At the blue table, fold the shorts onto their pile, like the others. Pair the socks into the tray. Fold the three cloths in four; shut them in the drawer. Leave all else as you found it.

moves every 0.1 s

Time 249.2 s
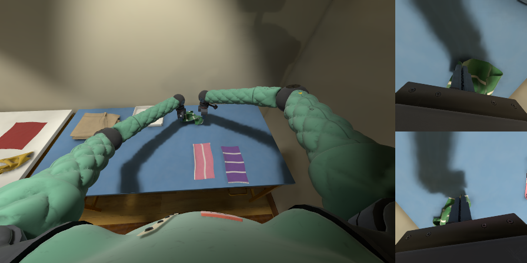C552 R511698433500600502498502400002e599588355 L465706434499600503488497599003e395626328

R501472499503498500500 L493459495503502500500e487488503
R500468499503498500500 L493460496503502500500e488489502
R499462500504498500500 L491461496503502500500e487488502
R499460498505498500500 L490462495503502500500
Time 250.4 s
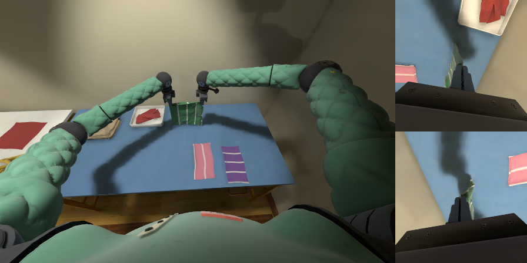C552 R507656431498598519505519402002e612565356 L451655428500598520494480598003e366609323

R494463492504500499500 L482464490504500501500
R493463490504500500500 L479464489503500501500
R493464489503500500500 L479466488503500502500
R495472490502500499500 L483473490502499502500
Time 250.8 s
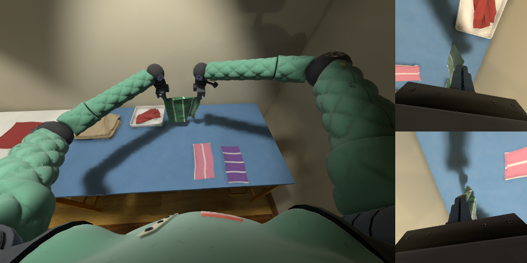C552 R502641427498597524505524403002e613558356 L444640423500597525495475597003e358604319

R497479493502500499500e494493503 L487480493502499502500
R501490497e493497503 L492490496
R503496499
hold
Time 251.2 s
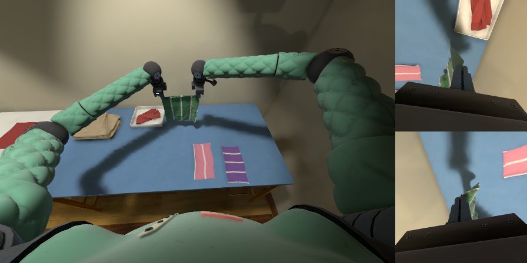C552 R501638426498597526506526403002e613555357 L442638422500596526495474596003e355603318

hold
hold
hold
hold
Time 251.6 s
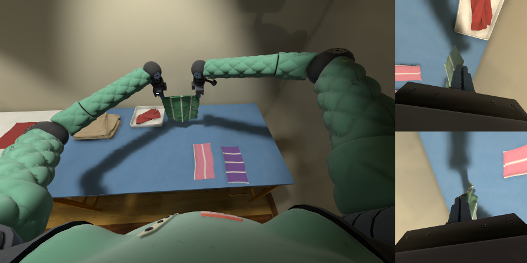C552 R501638425498597525506526403002e613555356 L442638422500596526495474596003e355603317

hold
hold
hold
hold
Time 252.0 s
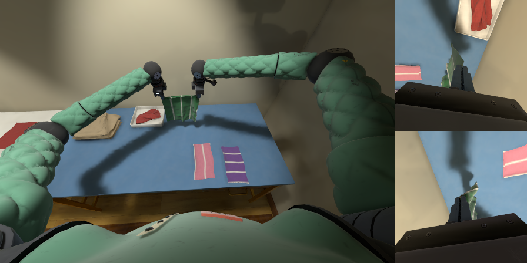C552 R501638425498597526506526403002e613555356 L442638422500596526495474596003e355603318

hold
hold
hold
hold
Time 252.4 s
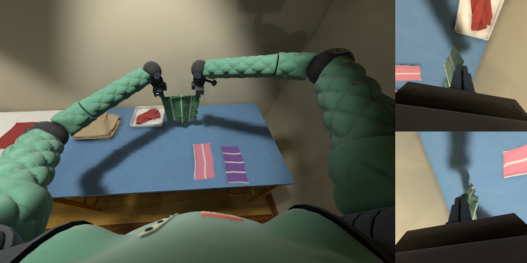C552 R501638425498597526506526403002e613555356 L442638422500596526495474596003e355603318

hold
hold
hold
hold
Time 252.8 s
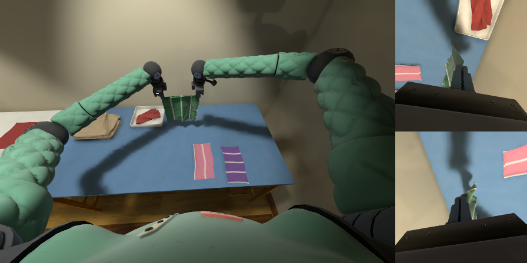C552 R501638425498597526506526403002e613555356 L442638422500596526495474596003e355603318

hold
hold
hold
hold
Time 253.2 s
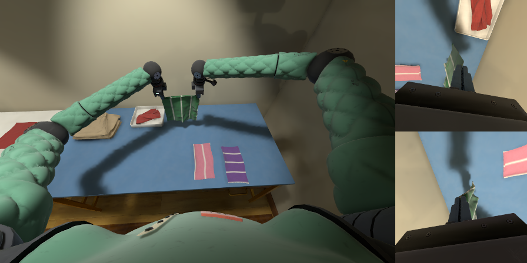C552 R501638425498597526506526403002e613555356 L442638422500596526495474596003e355603318

hold
hold
hold
hold
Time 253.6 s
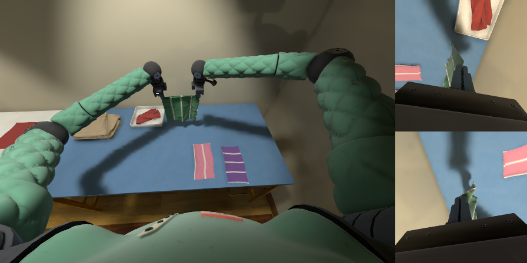C552 R501638425498597526506526403002e613555356 L442638422500596526495474596003e355603318

hold
hold
hold
hold
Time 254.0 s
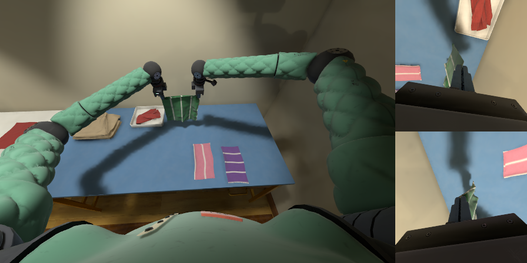C552 R501638425498597526506526403002e613555356 L442638422500596526495474596003e355603318

hold
hold
hold
hold
hold
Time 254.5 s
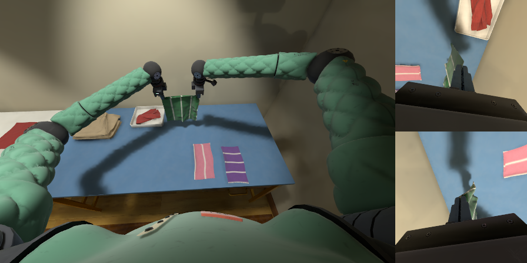C552 R501638425498597526506526403002e613555356 L442638422500596526495474596003e355603318

hold
hold
hold
hold
hold
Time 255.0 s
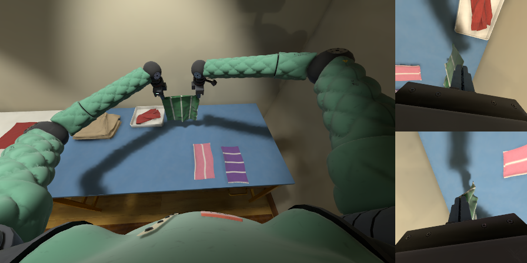C552 R501638425498597526506526403002e613555356 L442638422500596526495474596003e355603318

R498504496 L492504496
R491509492 L486508492
R482514486 L479513487
R476517483 L475517484
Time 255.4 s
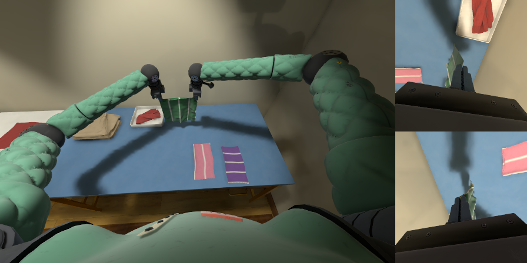C552 R496641422499597525505525403002e609558358 L438641419500597526495474596003e350603313

R472518481e473515509 L471519481
R471519481e472513509 L469520480
R471519481 L469519481e482502479
R472519481 L469519481
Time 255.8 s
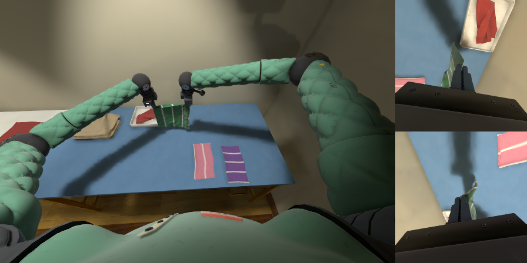C552 R483649415499597526505526403002e600561361 L426649411499596526495474596003e342604303

R475519478501500500500 L473519479
R480521475502500500500 L478521475501500501500
R490521471503500500500 L487521472503500501500
R497522467504500501500 L494522467504500501500
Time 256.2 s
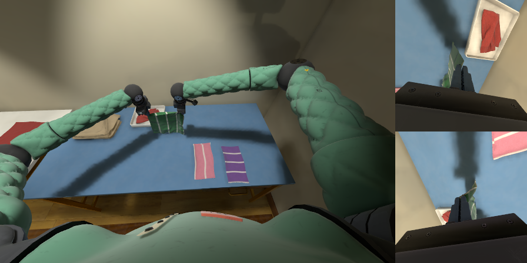C552 R475656406499596527506527404002e594567363 L417656403499596528495472596003e334604291

R502521466505500501500e499516498 L499521466504500501500
R504522466504500500500e498516498 L501521467505500501500
R505523466504500500500e497517498 L502523467504499501500
R504524467504500500500 L501524467504499500500
